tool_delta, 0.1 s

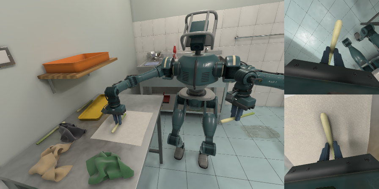R -199 491 672, 0 100 -2, -96 0 28, 14. L 420 424 545, 0 100 0, -26 0 97, 15. Base. Camera 1330, -4 42 91, 99 10 0

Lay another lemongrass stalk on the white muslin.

R500500500500500500495 L500500500500500500495 B500500500
